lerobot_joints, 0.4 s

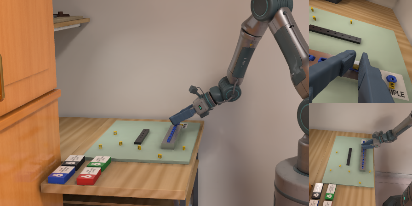R joints 33 32 120 109 45 33, 619 -181 58, 81 28 -51, 30 -95 -3, 12. Torso joints 47. Base. Camera -192 1583 536, 44 -87 -21, -89 -45 -1
{"j1.pos": 32.8, "j2.pos": 31.6, "j3.pos": 120.3, "j4.pos": 109.0, "j5.pos": 45.4, "j6.pos": 33.3, "grip.pos": 13, "t1.pos": 47.4, "forward.pos": 0.0, "left.pos": 0.0, "turn_left.pos": 0.0}

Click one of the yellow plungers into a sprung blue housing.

{"j1.pos": 32.8, "j2.pos": 31.7, "j3.pos": 120.3, "j4.pos": 109.0, "j5.pos": 45.4, "j6.pos": 33.3, "grip.pos": 19, "t1.pos": 47.4, "forward.pos": 0.0, "left.pos": 0.1, "turn_left.pos": 0.0}
